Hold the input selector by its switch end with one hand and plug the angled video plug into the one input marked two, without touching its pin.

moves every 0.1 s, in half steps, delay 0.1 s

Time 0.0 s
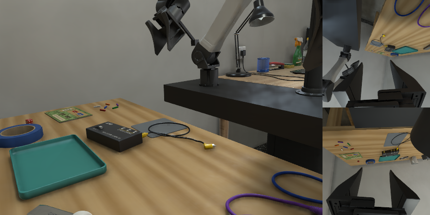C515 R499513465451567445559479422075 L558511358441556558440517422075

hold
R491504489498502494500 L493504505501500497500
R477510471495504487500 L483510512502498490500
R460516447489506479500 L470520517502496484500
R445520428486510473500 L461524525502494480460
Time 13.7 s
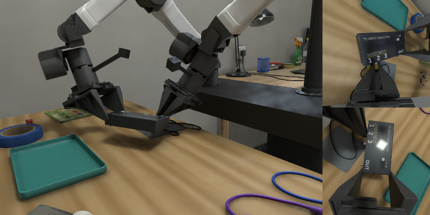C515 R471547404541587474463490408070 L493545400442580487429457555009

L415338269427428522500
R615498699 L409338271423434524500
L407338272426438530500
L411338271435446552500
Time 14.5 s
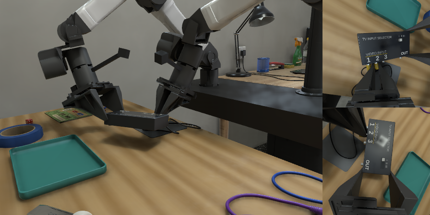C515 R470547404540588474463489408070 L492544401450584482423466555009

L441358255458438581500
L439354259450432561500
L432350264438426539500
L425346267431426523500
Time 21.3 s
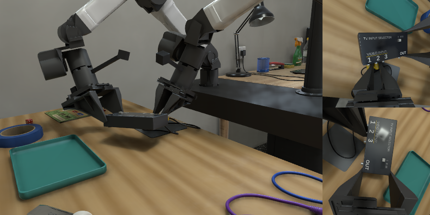C515 R469547402538588471461487409070 L492545403450585484425466557015

L515486504
R506482489 L530466505
R498484494497508493500 L548444495
R485490500499510494500 L565434479
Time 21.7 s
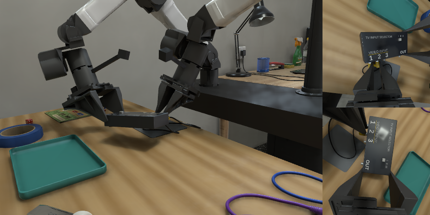C515 R469547402539587472461488409070 L495542404450585485425466557015

R463504509502514499500 L571440468
R450514521507518501500 L567454463
R453522527513522499500 L551472467
R457528522514522498500 L539482475
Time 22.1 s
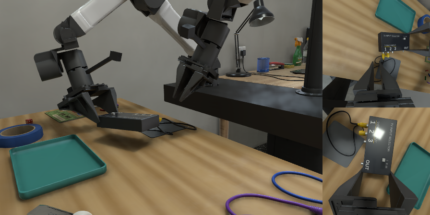C515 R462550406536589473452494413070 L508531398451586485425467557015

R468532518514522496500 L522488486
R477530512512520497500
R486524508510518498500
R490516502506514499500
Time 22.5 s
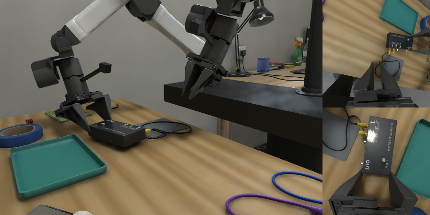C515 R457556409535591478441503419070 L510530396451586485425467557015

R493510499
hold
hold
R492506497499504503510
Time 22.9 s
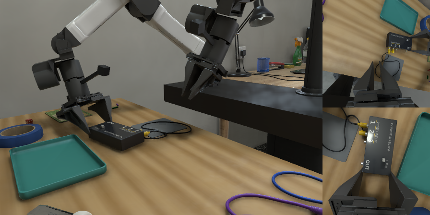C515 R457556409535591479440504420070 L510530396451586485424468557015

R492506497
hold
R496504500500502500500
R498494501
R498478501
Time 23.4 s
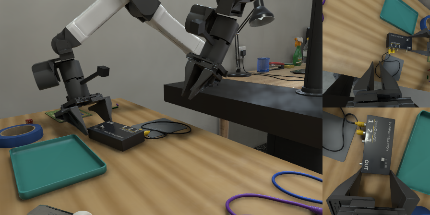C515 R457557409534592478439504421075 L510530396451586485424468557015

R506458504
R516442513
R526438519
R533446525
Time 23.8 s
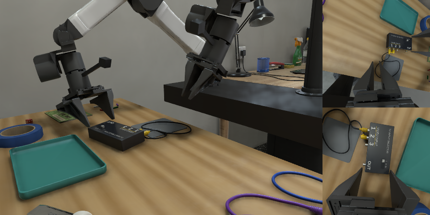C515 R459550410534592478439504421075 L510530396451586485424468557015

R535462526
R532478523
R523488518
hold
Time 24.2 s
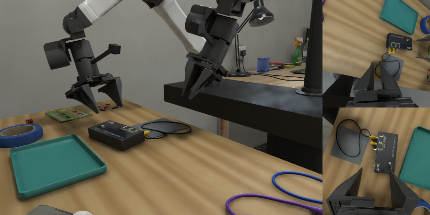C515 R465544415534591478438504422075 L510530396451586485425468557015

hold
hold
hold
R499496503
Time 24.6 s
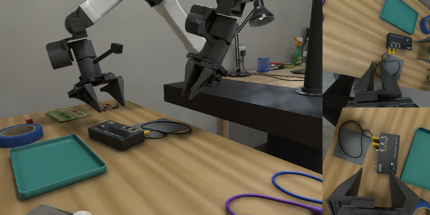C515 R466544415534591478438504422075 L510530396451586485425468557015

hold
hold
hold
hold
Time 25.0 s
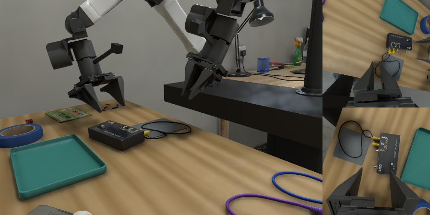C515 R466544415534591478438504422075 L510530396451586485424468557015

done
